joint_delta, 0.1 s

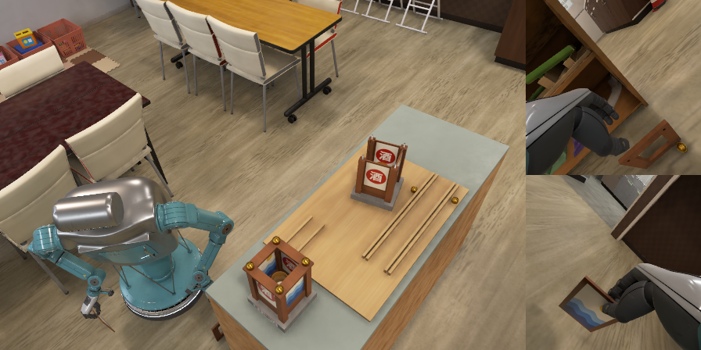R joints -11 37 -47 101 -45 -71 131, 211 -303 300, 1 0 -100, 64 -76 1, 0, tips 16 38 124, 21 53 125, 4 53 125. L joints 0 33 -46 89 -47 -57 121, 286 295 258, 3 2 -100, -81 -59 -3, 39, tips 15 -20 125, 21 -74 126, 4 -74 126. Torso joints 13. Base. Camera 1190 547 2101, -69 4 -73, 16 98 -10

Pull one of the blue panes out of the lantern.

Rt502514495i499490496m500496497 L500500500500500500501501t500500500i500500500m500500500 B500500505
